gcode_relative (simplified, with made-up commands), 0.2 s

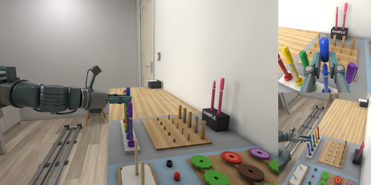R 734 -53 994, 90 39 -17, 40 -92 0, 15. Base. Camera 701 -599 1141, 15 96 -22, 99 -15 -2

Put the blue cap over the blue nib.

G91 G1 X0.5 Y1.0 Z-4.1 A0.0 B0.0 C0.0 S0.2
